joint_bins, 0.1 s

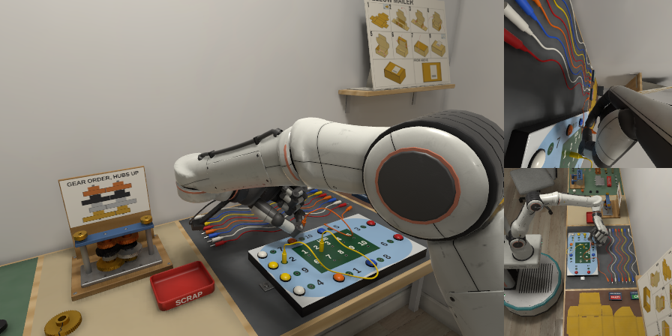R joints -14 25 85 -98 113 15, 599 -96 59, -52 -60 -61, 71 -70 8, 0, tips 25 52 155, 26 77 157, 9 63 91, -15 60 82, -31 58 74. Torso joints 296. Base. Camera 91 312 419, 84 -45 -31, -48 -88 -3

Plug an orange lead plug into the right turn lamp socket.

128 128 128 128 128 128 0 128 128 128 128 128 128 128 128 128 128 128 128 128 128 128 128 128 128 128
